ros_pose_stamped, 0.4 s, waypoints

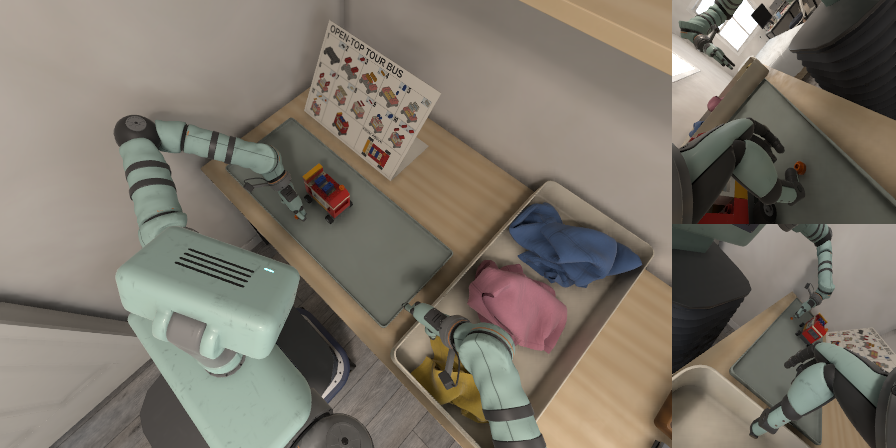R 393 -198 138, 0 1 -100, 7 100 1, 53, tips 13 -5 105, 13 84 105, 5 36 62. L 393 254 29, 0 -2 -100, -1 100 -2, 15, tips 14 -20 91, 14 -58 91, 5 -37 62. Base. Camera 227 -146 897, 24 31 -92, 72 -69 -4
right_pose: {position: {x: 0.3930, y: -0.1976, z: 0.1378}, orientation: {x: -0.036, y: -0.999, z: -0.006, w: 0.000}}
right_gripper: {position: 0.0527}
right_thumb: {thumb_x: 0.0129, thumb_y: -0.0053, thumb_z: 0.1048}
right_index: {index_x: 0.0131, index_y: 0.0835, index_z: 0.1050}
right_middle: {middle_x: 0.0052, middle_y: 0.0364, middle_z: 0.0621}
left_pose: {position: {x: 0.3927, y: 0.2537, z: 0.0288}, orientation: {x: -0.003, y: 1.000, z: -0.012, w: 0.000}}
left_gripper: {position: 0.0147}
left_thumb: {thumb_x: 0.0141, thumb_y: -0.0204, thumb_z: 0.0906}
left_index: {index_x: 0.0141, index_y: -0.0584, index_z: 0.0914}
left_middle: {middle_x: 0.0054, middle_y: -0.0369, middle_z: 0.0621}
base: {forward: 0.0000, left: 0.0000, turn_left: 0.000}

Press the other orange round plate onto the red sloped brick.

right_pose: {position: {x: 0.3923, y: -0.2009, z: 0.1350}, orientation: {x: -0.035, y: -0.999, z: -0.002, w: 0.001}}
right_thumb: {thumb_x: 0.0130, thumb_y: -0.0046, thumb_z: 0.1053}
right_index: {index_x: 0.0127, index_y: 0.0842, index_z: 0.1056}
right_middle: {middle_x: 0.0052, middle_y: 0.0364, middle_z: 0.0622}
left_pose: {position: {x: 0.3930, y: 0.2538, z: 0.0286}, orientation: {x: -0.002, y: 1.000, z: -0.012, w: 0.000}}
left_gripper: {position: 0.0148}
left_thumb: {thumb_x: 0.0145, thumb_y: -0.0203, thumb_z: 0.0912}
left_index: {index_x: 0.0141, index_y: -0.0586, index_z: 0.0916}
left_middle: {middle_x: 0.0054, middle_y: -0.0368, middle_z: 0.0613}
